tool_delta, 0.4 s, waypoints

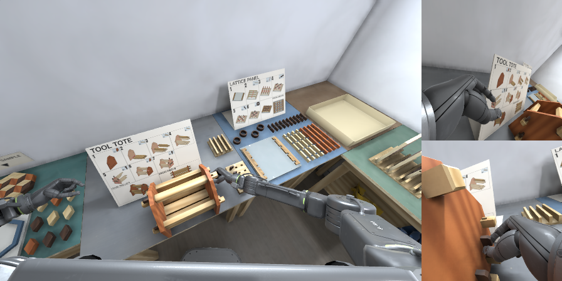R -5 671 309, -82 54 -17, -25 -9 96, 0, tips 14 30 104, 15 45 106, 6 37 54, -8 34 50, -17 32 45. L -476 538 212, 94 32 6, 9 -9 -99, 8, tips 12 -25 105, 13 -53 105, 5 -36 62, -8 -33 56, -18 -33 50. Base. Camera 737, 0 78 63, 100 0 0

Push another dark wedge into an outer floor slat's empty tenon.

R502499499496501492500t500510497i501491496m500500500r500500500l500500500 L500500500500500500499t500500499i500500500m500500500r500500499l500500500 B500500500
